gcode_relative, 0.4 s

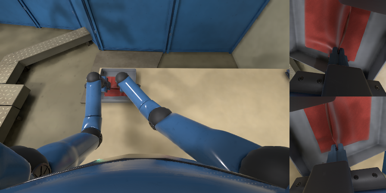R 613 134 852, 35 6 -94, 94 -2 35, 5. L 615 260 852, 35 -6 -93, -94 0 -35, 4. Base. Head 0 60. Camera 97 0 1635, 50 0 -87, 0 -100 0

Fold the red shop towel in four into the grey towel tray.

T1 G91 G1 X-1.8 Y0.7 Z-0.9 A-0.5 B2.0 C0.0 S5.8
T2 G91 G1 X-2.8 Y0.1 Z-0.7 A0.0 B2.0 C0.0 S5.1
